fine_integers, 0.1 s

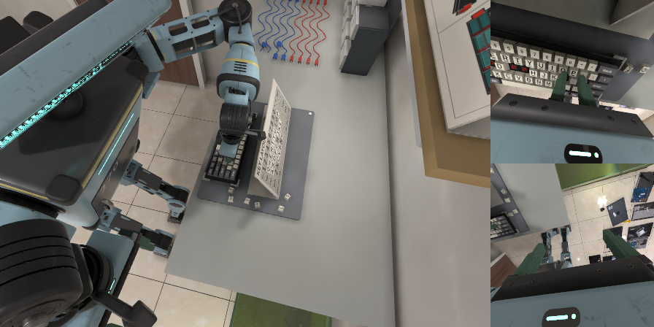R 344 -262 335, 0 0 -100, 0 -100 0, 110. L 371 157 48, -13 0 -99, 1 -100 0, 22. Base. Camera 530 -233 770, -12 46 -88, 97 24 -1
34368,-26173,33483,31411,-6,38,11000,37107,15660,4847,31312,175,-2026,2151,0,0,0

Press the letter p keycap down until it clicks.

34366,-26175,33484,31412,-6,39,11000,37108,15660,5247,31317,166,-2037,2151,-4,-2,0
